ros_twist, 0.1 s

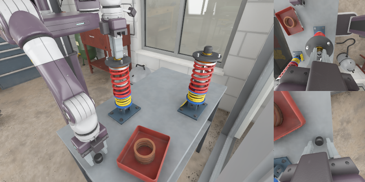R 548 -194 31, -2 0 -100, -1 -100 0, 47. L 443 38 304, -1 0 -100, -97 24 0, 18. Base. Camera 838 -279 479, -57 59 -57, 74 67 -4

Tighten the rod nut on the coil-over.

right_twist: {linear: {x: -0.003, y: 0.000, z: -0.015}, angular: {x: 0.00, y: 0.00, z: 0.00}}
right_gripper: {position: 0.047}
left_twist: {linear: {x: -0.001, y: 0.000, z: 0.000}, angular: {x: 0.01, y: -0.08, z: -1.99}}
left_gripper: {position: 0.000}
cmd_vel: {linear: {x: 0.000, y: 0.000}, angular: {z: 0.00}}
